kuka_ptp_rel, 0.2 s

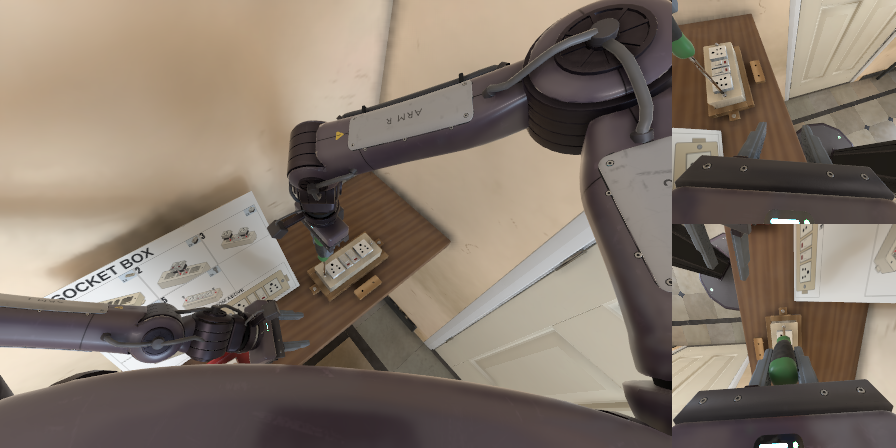R joints 104 -4 -122 88 -57 15 49, 434 57 209, 0 0 -100, 73 69 0, 29. L joints 59 68 -125 126 2 -16 -141, 275 96 112, 25 -62 -74, -94 -34 -4, 49. Torso joints 922. Base. Head 4 57. Camera 126 8 770, 55 4 -84, 7 -100 0

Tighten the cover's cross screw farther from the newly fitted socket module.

R: PTP_REL {A1 3.21, A2 -2.22, A3 -4.15, A4 0.59, A5 5.13, A6 3.02, A7 -22.06}
R: GRIP(0.0)
L: PTP_REL {A1 -0.13, A2 -0.15, A3 -0.04, A4 -0.19, A5 0.18, A6 0.04, A7 -0.06}
SET_torso({t1 1.1})
